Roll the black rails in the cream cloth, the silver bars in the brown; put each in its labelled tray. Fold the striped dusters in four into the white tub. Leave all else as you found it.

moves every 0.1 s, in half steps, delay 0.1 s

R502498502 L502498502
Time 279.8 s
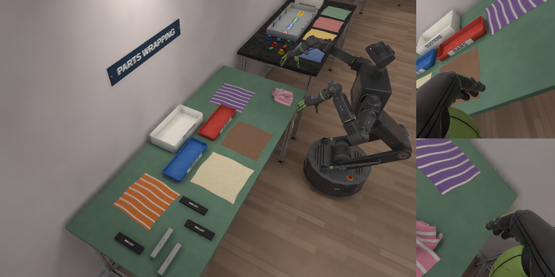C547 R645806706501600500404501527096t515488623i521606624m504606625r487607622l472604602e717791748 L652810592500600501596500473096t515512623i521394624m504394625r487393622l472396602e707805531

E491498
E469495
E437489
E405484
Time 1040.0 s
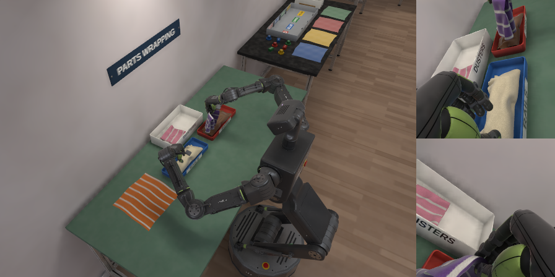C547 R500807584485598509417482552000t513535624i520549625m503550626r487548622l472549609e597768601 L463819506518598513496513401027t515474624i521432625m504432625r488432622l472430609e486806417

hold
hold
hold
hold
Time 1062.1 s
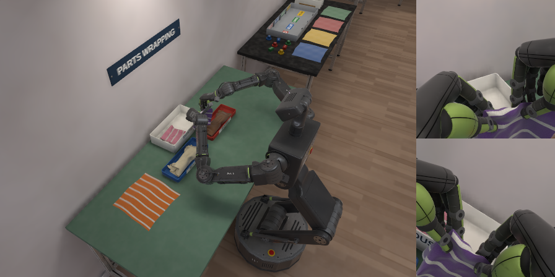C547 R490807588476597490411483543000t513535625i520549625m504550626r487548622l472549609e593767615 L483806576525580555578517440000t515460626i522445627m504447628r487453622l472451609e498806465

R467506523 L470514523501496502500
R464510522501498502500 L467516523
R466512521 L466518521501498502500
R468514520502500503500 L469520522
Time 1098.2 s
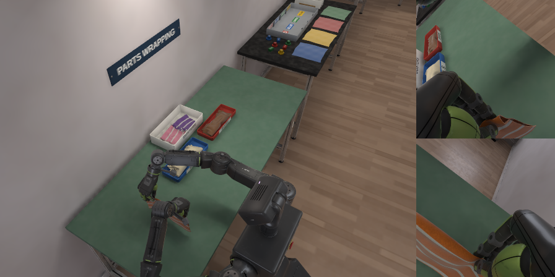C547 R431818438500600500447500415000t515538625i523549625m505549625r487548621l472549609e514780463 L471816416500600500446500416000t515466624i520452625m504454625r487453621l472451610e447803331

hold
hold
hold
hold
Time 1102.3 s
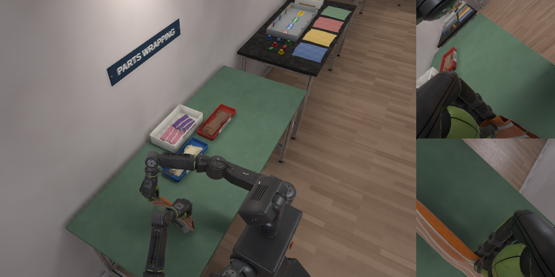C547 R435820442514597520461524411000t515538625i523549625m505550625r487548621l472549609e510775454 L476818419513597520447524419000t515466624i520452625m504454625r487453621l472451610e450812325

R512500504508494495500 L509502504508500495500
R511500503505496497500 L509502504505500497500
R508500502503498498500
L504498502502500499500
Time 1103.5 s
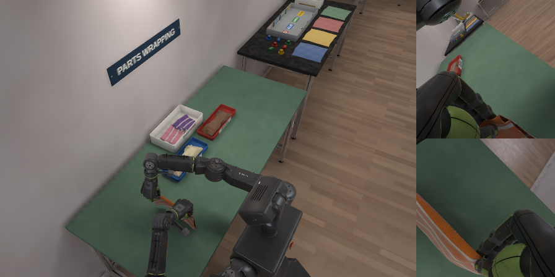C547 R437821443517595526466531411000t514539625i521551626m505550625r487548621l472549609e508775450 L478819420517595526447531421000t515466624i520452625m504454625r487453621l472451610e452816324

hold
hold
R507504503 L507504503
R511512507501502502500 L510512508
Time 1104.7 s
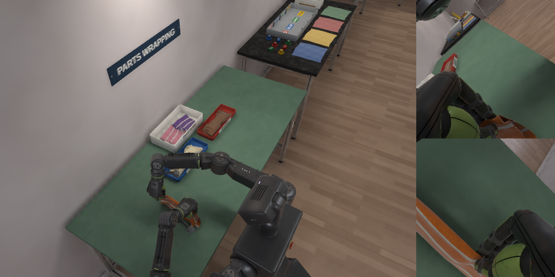C547 R442830450516595526462530413000t514539625i521551626m505550625r487548621l472549609e514780463 L483829427516595526446530421000t515466624i520452625m504454625r487453621l472451610e454821329

R515520521501502502500 L515522521
R515520521501502502500 L515520521
R515522521500502500500 L516520518
R514522519500502500500 L516520518
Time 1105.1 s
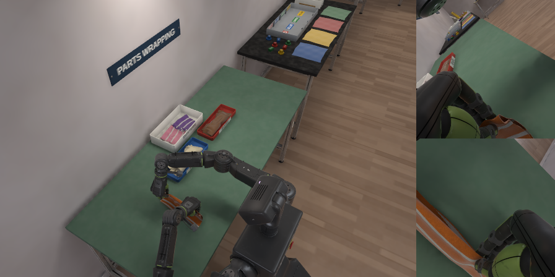C547 R445836455516595526461531413000t514539625i521551626m505550625r487548621l472549609e518783468 L485834432516595526446530421000t515466624i520452625m504454625r487453621l472451610e455823333

R514520519501502502500 L514522519
R514520519501502502500 L512522519
R514522519 L513522518
R513522518500502500500 L513524518
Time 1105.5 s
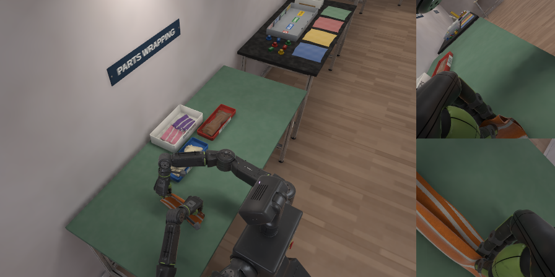C547 R448841459516595526459531414000t514539625i521551626m505550625r487548621l472549609e521786472 L488839436516595526446530421000t515466624i520452625m504454625r487453621l472451610e457826336

R513522518500504500500 L513522518
R515522517 L513522518
R514522519 L513522518
R513520518 L515520517
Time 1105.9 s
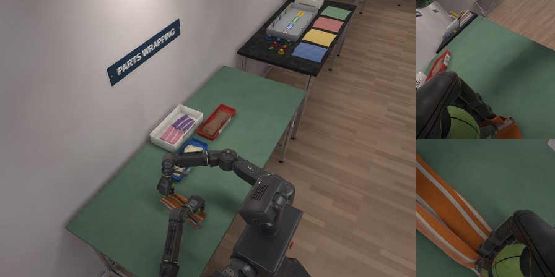C547 R451847464517595526458531415000t514539625i521551626m505550625r487548621l472549609e524789476 L491845441516595526446530421000t515466624i520452625m504454625r487453621l472451610e460829340

R511516514 L511516514
R508510509 L509510511
hold
R502498499501500502500 L502500499
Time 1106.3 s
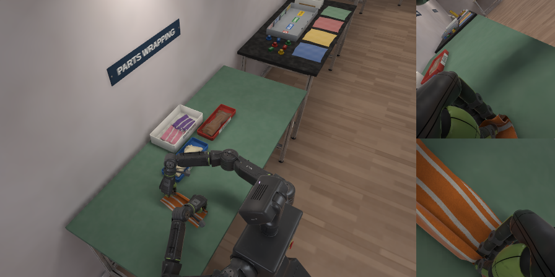C547 R453850467517595526457531415000t514539625i521551626m505550625r487548621l472549609e526791477 L493848444516595526446530421000t515466624i520452625m504454625r487453621l472451610e461830342

R502498499
hold
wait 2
R501498497
R499498498 L501500497
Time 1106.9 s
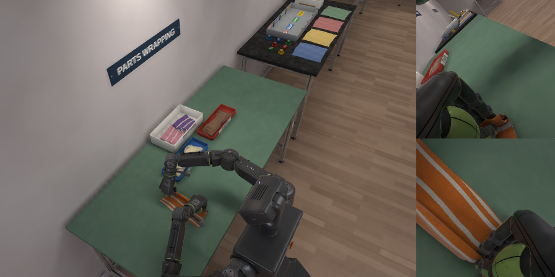C547 R453850467516595526457531415000t514539625i521551626m505550625r487548621l472549609e526791478 L493848444515595526446530421000t515466624i520452625m504454625r487453621l472451610e461830342

R499498498
L501498497
hold
hold
Rt503516494i499490496m500497498r500501500l500502500 L503498501t502487496i500508497m500501499r500498501l500498500
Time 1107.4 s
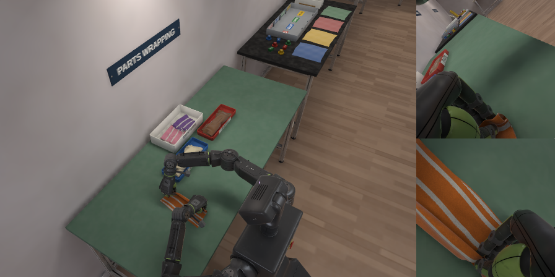C547 R452850467516595526457531415000t514540625i521551626m505550625r487548621l472549609e526791477 L493848444515595526446530421000t515466624i520452625m504454625r487453621l472451610e461830342

R503498501t502504497i500501499m499506499r500510501l500507501 L504500502t501496499i501497500m500492501r500490501l499492501
R504498502t501490500i500514501m499513500r500517501l499516501 L505500504t500506500i501484501m500480502r500483501l499480501
R505498504t501485500i499517500m500514500r500518500l500517500 L505498504501500497500t500510501i500480501m501483501r500482500l501483500
R505498504t500483501i499517499m500514501r501512499 L503498505t500511501i500481499m500486500r501488499l501488499
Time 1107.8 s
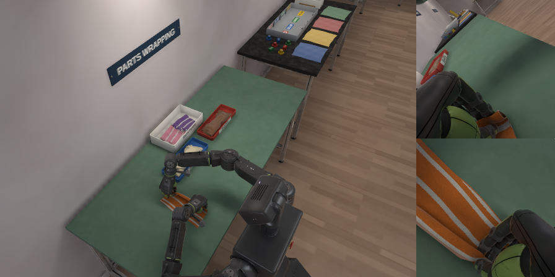C547 R452850467516595526457531415006t515536624i522558626m504558625r487559622l472560610e526791477 L493848444516595526446530421008t515467623i521445626m504442626r487441622l471439611e462830342

R505498504t500491500i499508499r501507499l501507499 L503498505t500506501i500490499m500493499r500493499l501494499
R505496504t500497500i500502500m500504500l500505500 L505498504r500497500l500496499
R507496503r500502500 L505498504
R507498503l500502500 L505498504m500499500
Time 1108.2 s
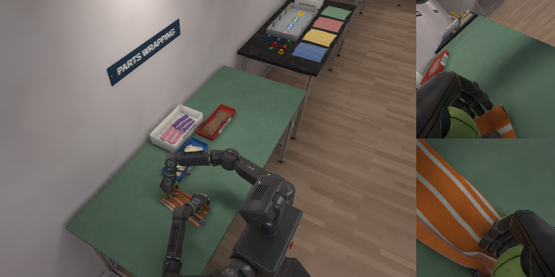C547 R453850468516595526457531415030t515524624i521569626m504569625r488569621l472570609e527791478 L494848446517595526447531421029t515476625i521431625m504432625r487431621l472430609e462831343

R505498504t500501500e498492501 L505498504
R505498504 L505498504e496494505
R506496506 L505496504
R505496504 L505496504
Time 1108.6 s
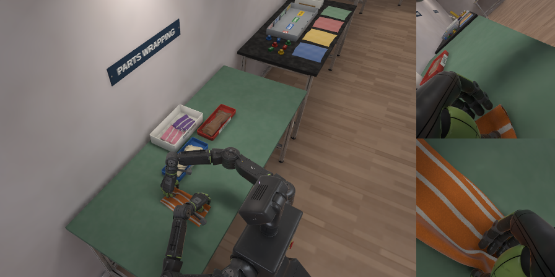C547 R454850470516595526457531415029t515525624i521569626m504569625r488569621l472571609e528790479 L494848447517595526447531421029t515476625i521431625m504431625r487431622l472429609e462830345

R505498504 L505498504
R505496504 L505498504
hold
hold
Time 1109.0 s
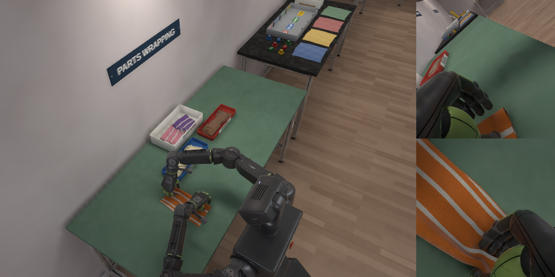C547 R455850471516595526457531415029t515525624i521569626m504569625r488569621l472571609e528790480 L495848448517595526447531421029t515476625i521431625m504431625r487431622l472429609e462830346

hold
hold
R503490501498502501500 L502488499498498501500
R503480501497504502500 L503480501498496501500
R504472500497506502500 L504470502497496502500
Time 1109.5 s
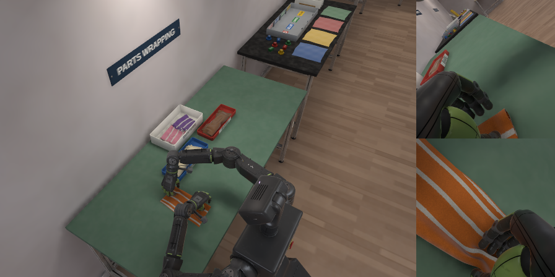C547 R455848471516595525456530415029t515525624i521569626m504569625r488569621l472571609e529790480 L495846448516595526448530420029t515476625i521431625m504431625r487431622l472429609e462829346

R504466500496506505500 L503464501495494503500
R503462501494506506500 L502462499492492503500
R501462497493508507500 L500462496490492504500
R497462492493510507500 L497462492489492505500
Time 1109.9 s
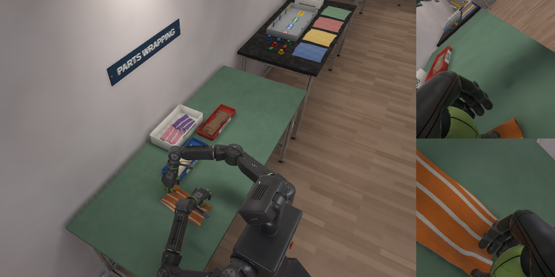C547 R455841471513597521451525416029t515525624i521569626m504569625r488569621l472571609e531788483 L496839448513597522451525417029t515476625i521431625m504431625r487431622l472429609e460825349

R496464490493508507500 L497462492490492504500
R496470490494506506500 L497470492492494503500
R499480494495504503500 L497480492495496503500
R500488496
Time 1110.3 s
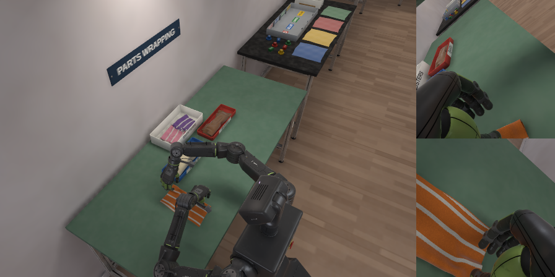C547 R454834469510598515445517418029t515525624i521569626m504569625r488569621l472571609e534786485 L494832447509598515455518412029t515476625i521431625m504431625r487431622l472429609e457819352

hold
L501498497
hold
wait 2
R503494498498506504500t500491500i500508500m500508500r500508500l500508500 L489494483496492500500t500508500i500492500m500492500r500492500l500492500
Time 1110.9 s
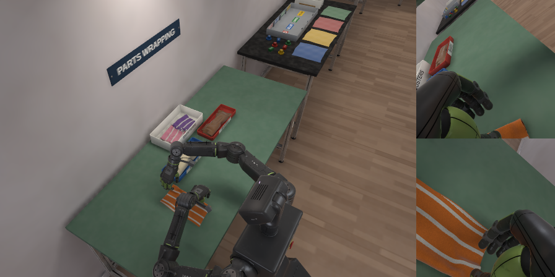C547 R454834469510599514445517418029t515525624i521569626m504569625r488569621l472571609e534786485 L494832446509598515455518412029t515476625i521431625m504431625r487431622l472429609e457818352

R503488498496512505500 L477492467492486503500
R503484498493518507500t500493500m500507500 L468490452490480504500m500493500r500493500l500493500
R505482497491520508500 L460490440489474505500
R507484496489522509500 L457490439487472506500
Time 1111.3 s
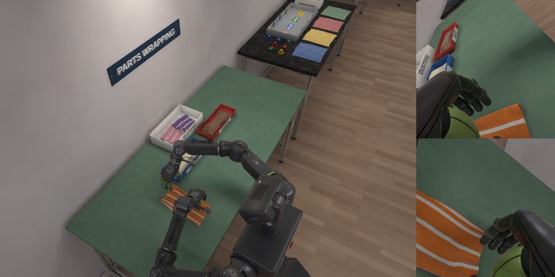C547 R454832469507599509436511424044t515517624i521577626m504577625r488577621l472579609e537786487 L488831438505599510466511407045t515483625i521423625m504423625r487423622l472421609e454817347

R506486494490522511500e533502519 L458490444486472504500
R506490494492524510500e532502518 L460494447488472503500
R507494493493524507500e528502515 L460496452490470504500
R508498490495526503500e525496513 L461498453492470503500
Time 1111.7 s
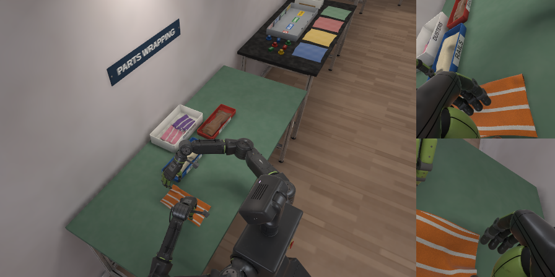C547 R455829468501600502423502436045t515517624i521577626m504577625r488577621l472579609e545786491 L479830426501600502488502401045t515483625i521423625m504423625r487423622l472421609e451813337

R508498490498528501500e521492511 L461496453497470502500
R510496486498528501500 L461498456500470500500
R511496484500528500500 L462500458500468500500
R513498483500530500500 L462498462498468501500
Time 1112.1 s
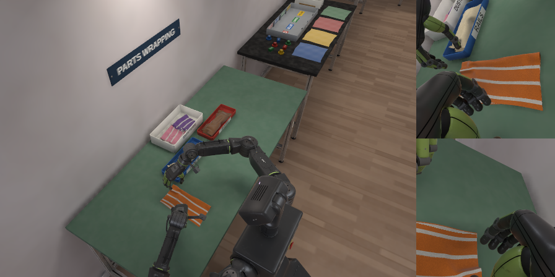C547 R457829466500600500412500453045t515517624i521577626m504577625r488577621l472579609e550785494 L470829416501600500511500401045t515483625i521423625m504423625r487423622l472421609e450813327

R513500483500530500500 L463498464498470501500
R513498480500530500500 L464498466500470500500
R513498480500530500500 L464498468500468500500
R515498479500528500500 L465498470498468501500
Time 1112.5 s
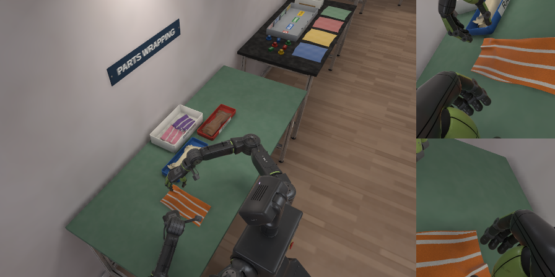C547 R459829462500600500403500475045t515517624i521577626m504577625r488577621l472579609e553783495 L461829409501600500535500406045t515483625i521423625m504423625r487423622l472421609e450812319

R513498480500528500500 L469498472500470500500
R513500480500530500500 L471498476502472499500
R513500480500532500500 L470500479502472499500
R515500479500532500500 L471502480503474498500
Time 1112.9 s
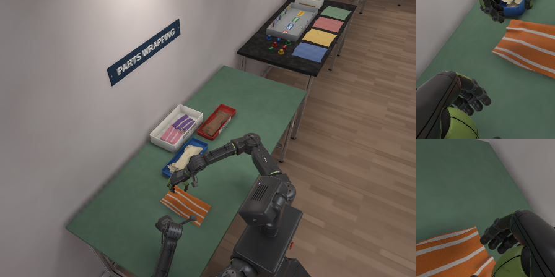C547 R462830457499600500400499500045t515517624i521577626m504577625r488577621l472579609e553781496 L453829402501600501558500418045t515483625i521423625m504423625r487423622l472421609e451811312

R515504479500530500500 L474502481504478495500
R514506477500530500500 L472504482504478495500e506496475
R514506477500532500500 L473506484504478495500
R514506477500532500500 L476508484505478497500
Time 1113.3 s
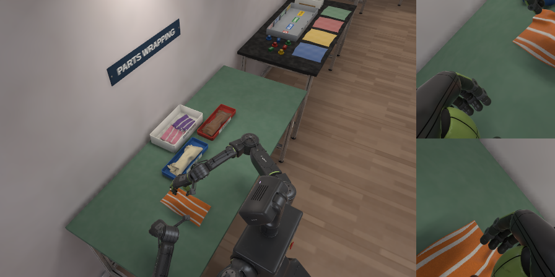C547 R465831453499600500402499521045t515517624i521577626m504577625r488577621l472579609e551781495 L447830399504600505570500428045t515483625i521423625m504423625r487423622l472421609e452811309

R514510477500532500500 L477508486505478497500
R513510475500532500500 L476508489504478495500
R513508475500530500500 L478508490504478495500
R512506481500524500500e475494487 L484508493505482497500
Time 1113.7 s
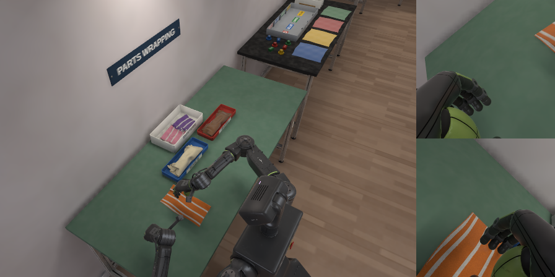C547 R467833448499600500410499544045t515517624i521577626m504577625r488577621l472579609e545782492 L442833397507599509581500441045t515483625i521423625m504423625r487423622l472421609e453812305

R510504486500516500500e482498490 L492504498503488498500
Re492500495 L497500499
hold
hold
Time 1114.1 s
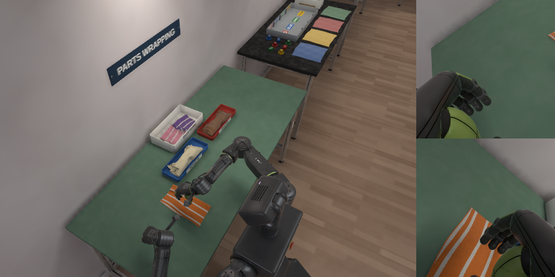C547 R469834445499600500415499553045t515517624i521577626m504577625r488577621l472579609e542781490 L440834396508599512585499447045t515483625i521423625m504423625r487423622l472421609e454813305

hold
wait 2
L503498501
R502500499500502500500 L504498502
hold
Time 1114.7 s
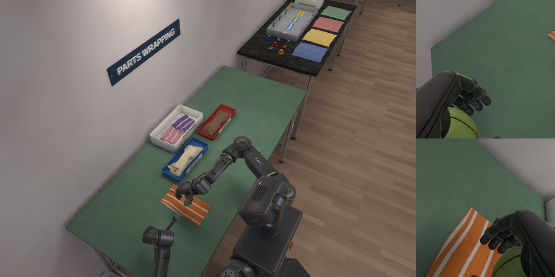C547 R469834445499600500415499553045t515517624i521577626m504577625r488577621l472579609e542781490 L440834396508599512585500447045t515483625i521423625m504423625r487423622l472421609e454814305

R503498501
L502498499
hold
B500496500
B500484500
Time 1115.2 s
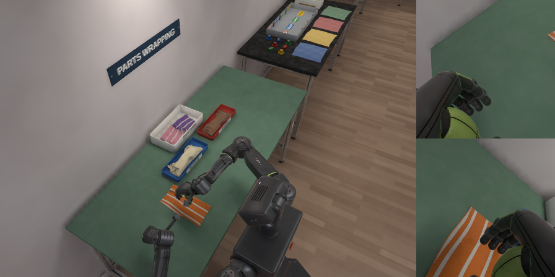C547 R469834445499600500415499553045t515517624i521577626m504577625r488577621l472579609e541782490 L440834396508599512585500447045t515483625i521423625m504423625r487423622l472421609e454814305

R504498502 B500470501
B500464501
B500469500
B500483500
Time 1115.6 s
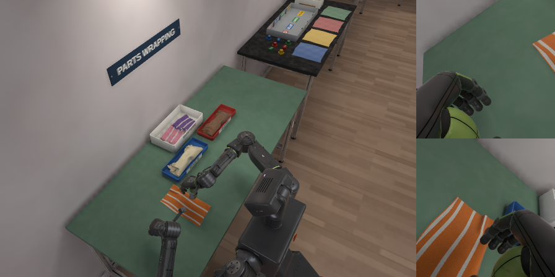C547 R476834457499600500415499553045t515517624i521577626m504577625r488577621l472579609e547782499 L447834408508599511585500447045t515483625i521423625m504423625r487423622l472421609e459814315

hold
hold
hold
hold
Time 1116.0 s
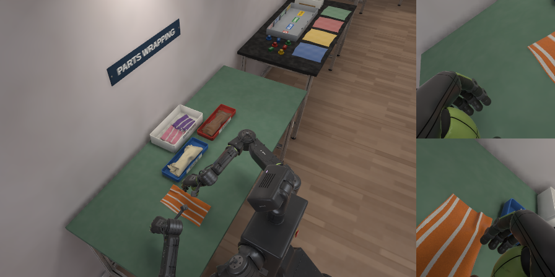C547 R476834457500600501415499553045t515517624i521577626m504577625r488577621l472579609e548781502 L447834407508599512585499447045t515483625i521423625m504423625r487423622l472421609e462814317

hold
hold
hold
hold
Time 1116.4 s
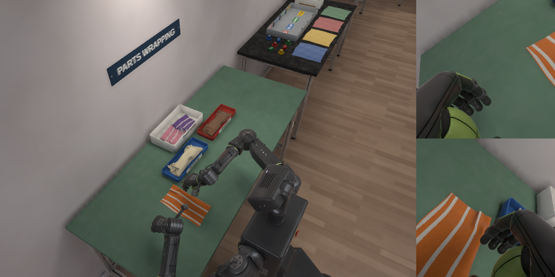C547 R477834458499600500415499553045t515517624i521577626m504577625r488577621l472579609e549781502 L448834409508599511585500447045t515483625i521423625m504423625r487423622l472421609e462814318

hold
R497512499
R492526503
R489538502
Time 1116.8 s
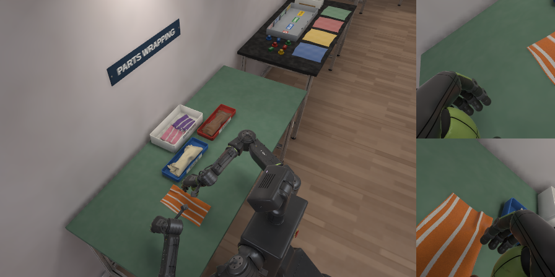C547 R476836458500600500415499553045t515517624i521577626m504577625r488577621l472579609e549782502 L448834409508599512585500447045t515483625i521423625m504423625r487423622l472421609e462814318

R489542502500498500500
R494540501
R496532500
R498526501
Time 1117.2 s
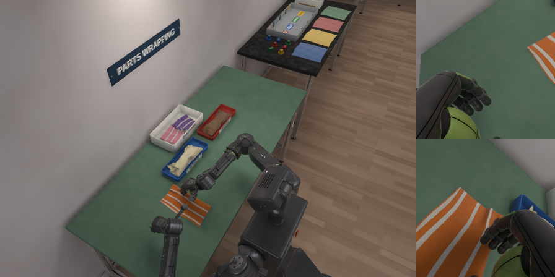C547 R473845458500600500415500553045t515517624i521577626m504577625r488577621l472579609e547787501 L448834409508599512585499447045t515483625i521423625m504423625r487423622l472421609e462814318

R498522501
R500514500
R501506502
hold
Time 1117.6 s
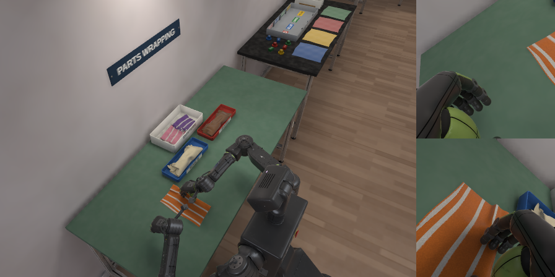C547 R473849458500600500415500553045t515517624i521577626m504577625r488577621l472579609e547791501 L448834409508599512585500447045t515483625i521423625m504423625r487423622l472421609e462814318

hold
R502498499
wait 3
R503500501
R503502501
R503504501
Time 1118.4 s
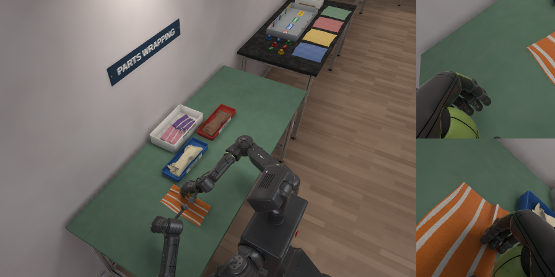C547 R473850458500600500415500553045t515517624i521577626m504577625r488577621l472579609e547791501 L448834409508599512585500447045t515483625i521423625m504423625r487423622l472421609e462814318

R502504499
R502504499
R503504501
R503506501
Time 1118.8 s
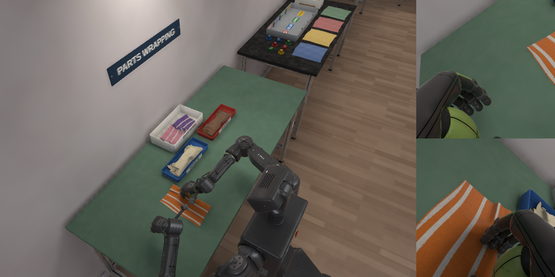C547 R473851458500600500415500553045t515517624i521577626m504577625r488577621l472579609e547792501 L448834409508599512585500447045t515483625i521423625m504423625r487423622l472421609e462814318

R503506501
R503506501
hold
Ri500501499
hold
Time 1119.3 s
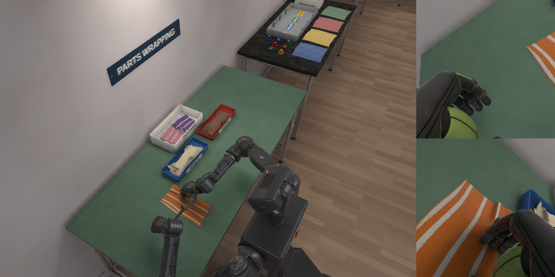C547 R473852458500600500415500553045t515516624i521577626m504577625r488577621l472579609e547792501 L448834409508599512585500447045t515483625i521423625m504423625r487423622l472421609e462814318

hold
R503506501499500498500
Ri500500501
Rm500501501
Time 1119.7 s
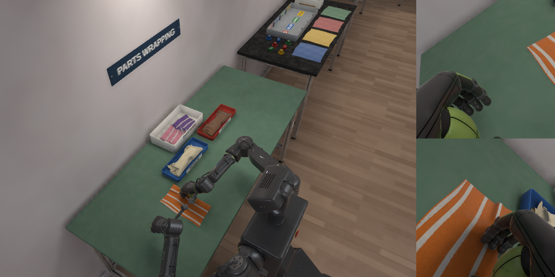C547 R473852458501600500415501553046t515516624i521577625m504577625r488577621l472579609e547792501 L448834409508599512585500447045t515483625i521423625m504423625r487423622l472421609e462814318

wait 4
Rm500502501
hold
Ri500501500
hold
R503506501t500505500i500494500m500495500r500495500l500496500
R501506502i500495500
R499506503i500494500m500495500l500496500
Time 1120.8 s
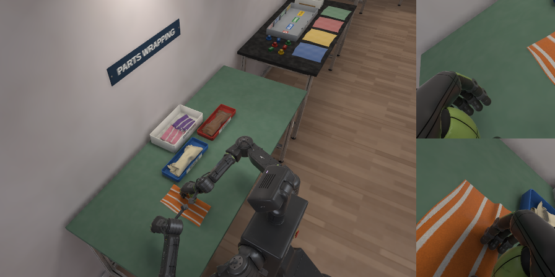C547 R473852458500600500415500553045t515516624i521576626m504576625r488577621l472579609e547792501 L448834409508599512585500447045t515483625i521423625m504423625r487423622l472421609e462814318

R499506503t500505500i500494500m500495500r500495500l500495500
R499506503i500494500m500495500
Rt500504500i500494500m500495500r500496500l500495500
R500506500t500505500i500494500m500495500r500496500l500495500
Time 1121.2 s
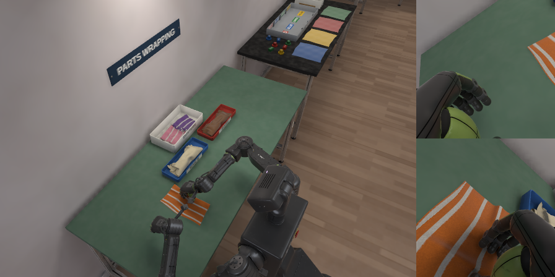C547 R472852459500600500415500553033t515521624i521569626m504569625r488570621l472572609e547792501 L448834409508599512585500447045t515483625i521423625m504423625r487423622l472421609e462814318

R499506503t500505500i500494500m500495500r500496500l500495500
R499506503500500500500t500505500i500494500m500495500r500496500l500495500
R499506503t500506500i500493500m500495500r500496500l500494500
R499508503501500502500t500506500i500493500m500495500r500496500l500494500
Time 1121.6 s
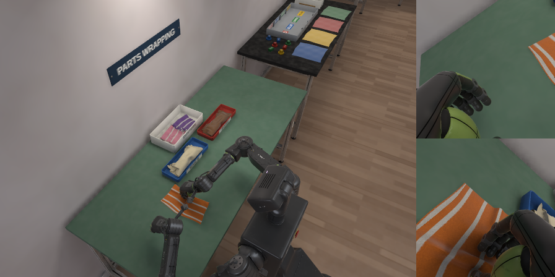C547 R471852459500600500415500553024t515524625i521563626m504563625r488565621l472567609e547792500 L448834409508599512585500447045t515483625i521423625m504423625r487423622l472421609e462814318

Rt500506500i500493500m500495500r500496500l500494500
R501506502t501506500i500493499m500495500r500496500l501494500
R499506503t501507500i500492499m500495500r500496500l501494500
R498506504501500502500t501507500i500493499m500495500r500496500l500494500
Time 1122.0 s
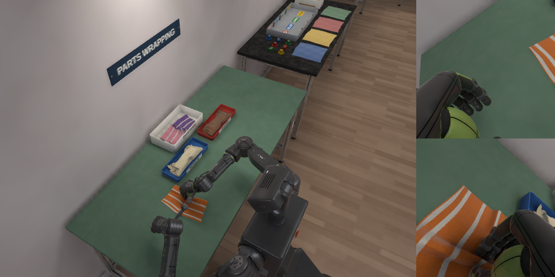C547 R470851460499600500415499553012t514529625i521555626m504557625r488560621l472559609e546792500 L448834408508599512585500447045t515483625i521423625m504423625r487423622l472421609e462814318

R498506504t501508499i500494499m500495500r500496500l500494500
R500506504504500502500t500508499m500495500r500495500l500494500
R499506503t500503499m500494500r500495500
R499506503t501506498m500498499r500491500
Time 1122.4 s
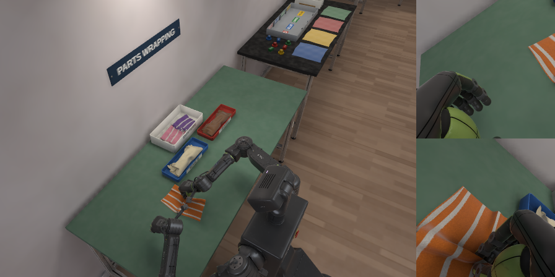C547 R469851460498600501415498553002t515533625i521549625m504552626r488555621l472552610e546792500 L448834409508599512585500447045t515483625i521423625m504423625r487423622l472421609e462814318

Rt501514496i499493498m500497498r500493500
Rt502521494i499491496m500496497
Rt502522493i499489496
Rm501495497
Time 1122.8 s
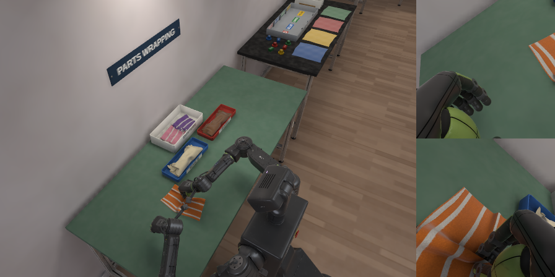C547 R469851461498600502415497552001t515534625i521549625m504551626r488547622l472549610e546792500 L448834409508599512585500447045t515483625i521423625m504423625r487423622l472421609e462814318

R504506502
hold
hold
R504500502495500503500 L504498507
R504494502490500506500 L506500513
